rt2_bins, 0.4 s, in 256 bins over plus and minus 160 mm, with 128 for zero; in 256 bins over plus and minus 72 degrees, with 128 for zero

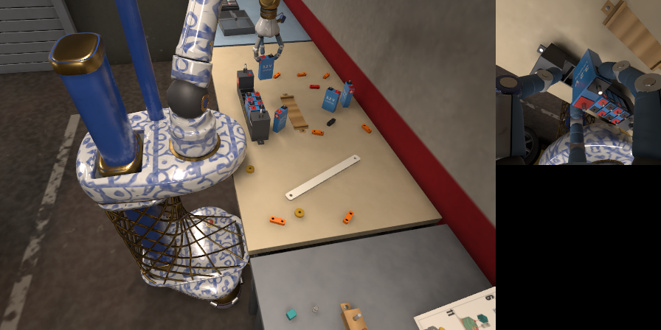R 372 381 1047, 1 1 -100, 12 -99 -1, 54, tips 0 -31 145, 34 16 146, -34 16 146. Base. Camera 80 -659 1607, 15 64 -75, 98 -19 3

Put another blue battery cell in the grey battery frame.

0 88 86 140 129 128 119 184 128 128 128 128 128 128 128 128 128 128 128 128
